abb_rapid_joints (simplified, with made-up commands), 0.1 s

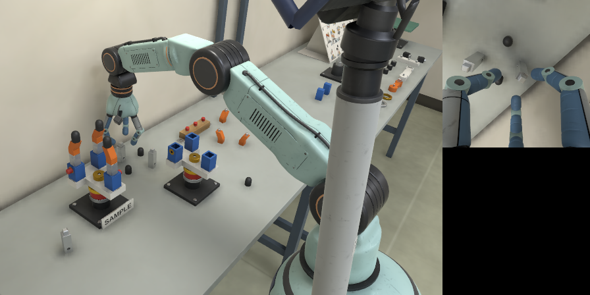R joints 4 52 51 0 68 -13, 646 -51 893, -1 -1 -100, 99 16 -1, 52, tips 0 -34 146, 29 17 147, -29 17 147. Torso joints 253. Base. Camera -135 672 1609, 43 -70 -57, -81 -58 11
MoveAbsJ [4.3,52.4,51.4,0.3,67.6,-13.5], v10, fine, tool0;
g_MoveTo 51.7;
Set_thumb [0.0,-33.9,146.3];
Set_index [29.5,16.9,146.8];
Set_middle [-29.3,16.6,146.9];
Set_torso [253.1];
Set_base [0.0,0.0,0.0];

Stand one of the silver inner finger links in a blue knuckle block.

MoveAbsJ [4.3,52.4,51.6,0.5,67.0,-13.5], v30, fine, tool0;
g_MoveTo 51.5;
Set_thumb [0.0,-33.8,146.3];
Set_index [29.4,16.7,146.8];
Set_middle [-30.0,16.7,146.8];
Set_base [0.0,-0.2,0.0];
